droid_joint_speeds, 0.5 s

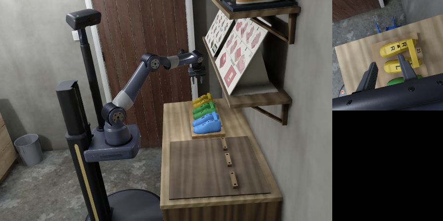R joints -34 55 39 20 73 -60, 575 428 205, 1 39 -92, 100 0 1, 44. Torso joints 498. Base. Camera 438 -1531 1005, -5 89 -45, 99 0 -10

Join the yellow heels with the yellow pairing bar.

[-0.10, -0.26, 0.43, -0.01, -0.18, 0.05, 0.03, 0.000, 0.000, 0.000, 0.000]
